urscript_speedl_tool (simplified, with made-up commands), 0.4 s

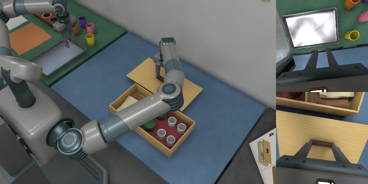R 142 1101 1004, 0 100 -1, -76 0 65, 80. L -414 1012 1220, 0 100 0, 65 0 76, 35. Base. Camera 1153, -1 77 64, 100 1 0

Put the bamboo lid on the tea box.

right: speedl(in_tool([0.143, -0.064, -0.114, 0.00, 0.00, 0.00]), a=5)
right: rq_move(116)
left: speedl(in_tool([0.001, -0.001, 0.000, 0.00, 0.00, 0.00]), a=5)
left: rq_move(185)
set_base([0.000, 0.000, 0.000])
